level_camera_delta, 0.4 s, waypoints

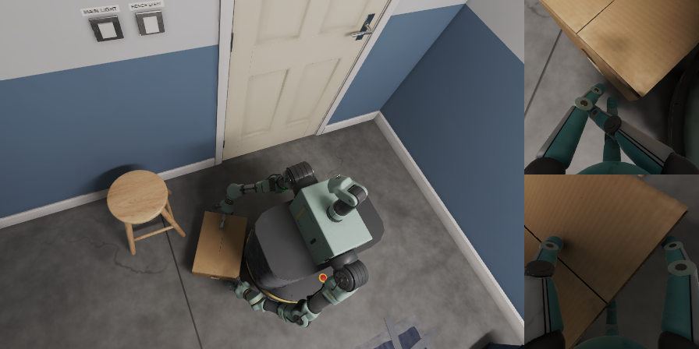R 23 1803 578, -27 86 -44, -1 45 89, 142, tips 0 -82 147, 72 41 147, -71 41 146. L 113 1801 199, -49 75 44, 44 -23 87, 30, tips 0 -34 130, 13 -13 155, -16 -8 155. Camera 1931, 14 89 44, 99 -15 0

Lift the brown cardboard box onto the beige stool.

R499501494500498500500t500500500i498499500m500500500 L500502501500500500499t500500500i500500500m500500500
